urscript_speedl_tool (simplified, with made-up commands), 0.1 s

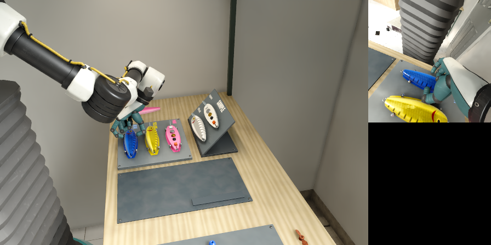R -216 610 876, 6 95 -31, -99 1 -14, 28, tips 17 17 107, 17 76 108, 6 45 64, -10 43 57, -22 41 52. Base. Camera 646, -2 53 85, 100 4 0

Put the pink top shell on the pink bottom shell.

speedl(in_tool([-0.156, -0.009, -0.052, -0.16, -0.18, 1.03]), a=5)
rq_move(181)
set_thumb([0.004, 0.010, 0.000])
set_index([0.000, 0.000, 0.000])
set_middle([0.000, 0.006, 0.010])
set_ring([0.000, -0.011, 0.036])
set_little([0.010, -0.016, 0.037])
set_base([0.000, 0.000, 0.00])
